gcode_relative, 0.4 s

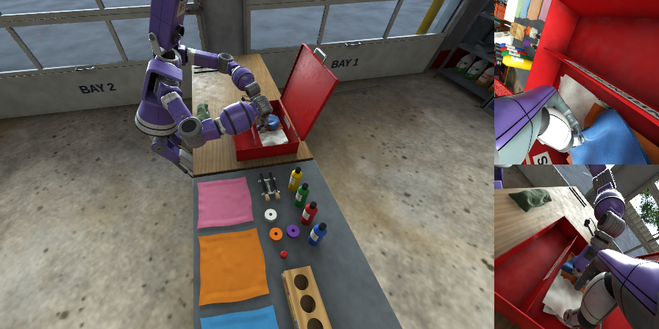R 472 -342 1063, 24 0 -97, 0 100 0, 21, tips 15 22 124, 15 72 126, 7 43 74, -10 40 66. L 546 -150 925, 50 20 -84, 13 95 30, 0, tips 13 -41 124, 16 -55 125, 6 -45 63, -10 -44 56. Base. Camera 262 -1125 1734, 10 64 -76, 98 -18 -2

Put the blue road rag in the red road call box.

T1 G91 G1 X0.0 Y0.0 Z0.0 A0.0 B0.0 C0.0 S20.9
T2 G91 G1 X-2.1 Y-2.2 Z-11.4 A0.6 B4.5 C3.0 S0.0
